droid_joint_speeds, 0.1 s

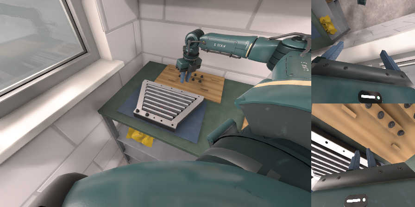R joints 93 77 -98 90 -90 82 28, 443 -481 85, 4 -1 -100, -26 -96 0, 20. L joints 134 48 -108 105 122 -98 55, 398 213 311, 0 0 -100, 0 100 0, 110. Torso joints 395. Base. Head -35 47. Camera 95 -46 472, 56 -39 -73, -57 -82 0

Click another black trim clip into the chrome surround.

[-0.09, -0.19, 0.07, -0.98, 0.12, 0.05, -0.80, 0.81, 0.00, 0.00, 0.00, 0.00, 0.00, 0.00, 0.00, 0.00, 0.000, 0.000, 0.000, 0.00, 0.00, 0.00]
